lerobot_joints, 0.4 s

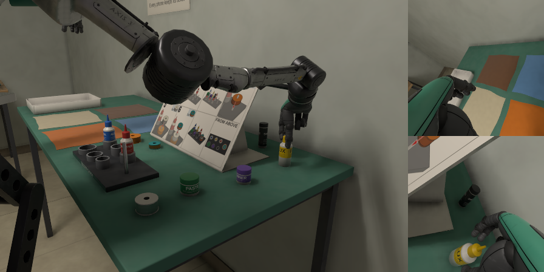R joints -5 47 45 57 65 -66 -53, 308 -720 77, 0 0 -100, 99 -11 0, 49, tips 15 15 124, 23 79 125, 7 79 125, -10 40 66, -21 39 59. L joints 65 -10 -28 73 5 -101 30, 596 -20 379, 1 0 -100, -100 0 -1, 96, tips 15 12 123, 21 -106 124, 4 -106 125, -13 -107 122, -28 -104 102. Torso joints 374. Base. Camera -471 -507 334, 95 2 -30, 3 -100 0
{"right_j1.pos": -4.7, "right_j2.pos": 47.3, "right_j3.pos": 44.6, "right_j4.pos": 57.2, "right_j5.pos": 65.2, "right_j6.pos": -65.6, "right_j7.pos": -52.9, "right_grip.pos": 52, "right_thumb_x.pos": 15.5, "right_thumb_y.pos": 14.7, "right_thumb_z.pos": 124.4, "right_index_x.pos": 23.4, "right_index_y.pos": 79.3, "right_index_z.pos": 125.3, "right_middle_x.pos": 6.6, "right_middle_y.pos": 79.1, "right_middle_z.pos": 125.0, "right_ring_x.pos": -9.8, "right_ring_y.pos": 40.0, "right_ring_z.pos": 65.8, "right_little_x.pos": -21.4, "right_little_y.pos": 39.4, "right_little_z.pos": 59.3, "left_j1.pos": 65.1, "left_j2.pos": -9.6, "left_j3.pos": -28.3, "left_j4.pos": 73.1, "left_j5.pos": 4.8, "left_j6.pos": -100.8, "left_j7.pos": 30.3, "left_grip.pos": 100, "left_thumb_x.pos": 15.1, "left_thumb_y.pos": 12.0, "left_thumb_z.pos": 123.1, "left_index_x.pos": 21.1, "left_index_y.pos": -105.7, "left_index_z.pos": 124.2, "left_middle_x.pos": 4.0, "left_middle_y.pos": -106.2, "left_middle_z.pos": 125.3, "left_ring_x.pos": -12.6, "left_ring_y.pos": -106.9, "left_ring_z.pos": 121.5, "left_little_x.pos": -28.1, "left_little_y.pos": -104.4, "left_little_z.pos": 102.2, "t1.pos": 373.8, "forward.pos": 0.0, "left.pos": 0.0, "turn_left.pos": 0.0}

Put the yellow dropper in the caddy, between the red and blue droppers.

{"right_j1.pos": -2.5, "right_j2.pos": 47.0, "right_j3.pos": 43.1, "right_j4.pos": 52.9, "right_j5.pos": 65.5, "right_j6.pos": -63.6, "right_j7.pos": -56.1, "right_grip.pos": 47, "right_thumb_x.pos": 15.5, "right_thumb_y.pos": 19.1, "right_thumb_z.pos": 123.9, "right_index_x.pos": 23.4, "right_index_y.pos": 76.8, "right_index_z.pos": 125.3, "right_middle_x.pos": 6.6, "right_middle_y.pos": 76.7, "right_middle_z.pos": 125.2, "right_ring_x.pos": -9.8, "right_ring_y.pos": 40.0, "right_ring_z.pos": 66.0, "right_little_x.pos": -20.9, "right_little_y.pos": 39.6, "right_little_z.pos": 58.5, "left_j1.pos": 65.1, "left_j2.pos": -9.5, "left_j3.pos": -28.3, "left_j4.pos": 73.2, "left_j5.pos": 4.8, "left_j6.pos": -100.8, "left_j7.pos": 30.3, "left_grip.pos": 100, "left_thumb_x.pos": 15.1, "left_thumb_y.pos": 12.0, "left_thumb_z.pos": 123.1, "left_index_x.pos": 21.1, "left_index_y.pos": -105.7, "left_index_z.pos": 124.2, "left_middle_x.pos": 4.0, "left_middle_y.pos": -106.2, "left_middle_z.pos": 125.3, "left_ring_x.pos": -12.6, "left_ring_y.pos": -106.9, "left_ring_z.pos": 121.5, "left_little_x.pos": -28.1, "left_little_y.pos": -104.4, "left_little_z.pos": 102.2, "t1.pos": 373.7, "forward.pos": -0.1, "left.pos": -0.1, "turn_left.pos": 0.0}
